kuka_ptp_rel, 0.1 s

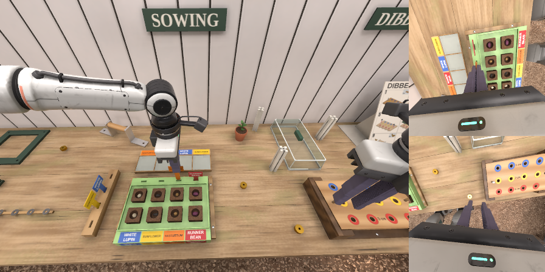R joints 98 85 -89 136 -83 96 67, 299 -330 195, 0 0 -100, -28 -96 0, 27. L joints 99 26 -108 102 95 -75 -15, 435 89 119, 0 0 -100, -100 -3 0, 1. Torso joints 390. Base. Head 0 46. Camera 151 0 560, 69 0 -72, 0 -100 0

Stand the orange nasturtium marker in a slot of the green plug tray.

L: PTP_REL {A1 -0.18, A2 -0.06, A3 -0.08, A4 -0.06, A5 -0.18, A6 0.14, A7 0.03}
L: GRIP(0.3)
